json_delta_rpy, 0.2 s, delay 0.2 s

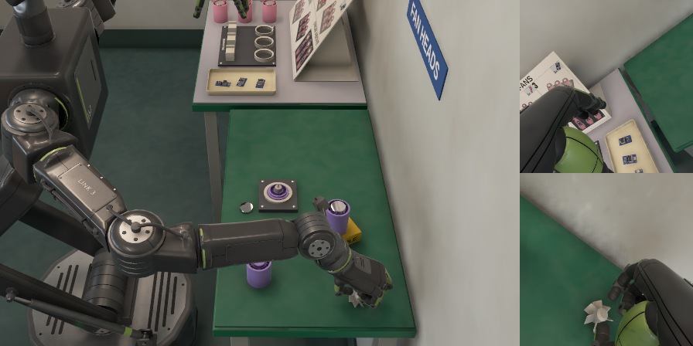R 657 -409 18, -1 0 -100, 100 -6 -1, 16, tips 17 25 106, 17 69 107, 7 43 74, -10 40 66, -22 39 59. L 382 268 272, 0 0 -100, -100 0 0, 96, tips 15 12 123, 21 -106 124, 4 -106 125, -13 -107 122, -28 -104 102. Camera 446 -1043 952, 2 73 -69, 100 -3 0

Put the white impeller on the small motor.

{"right": {"grip": 0.16, "thumb": {"thumb_x": 0.3, "thumb_y": 3.1, "thumb_z": -0.1}, "index": {"index_x": 0.5, "index_y": -2.5, "index_z": 0.0}}}
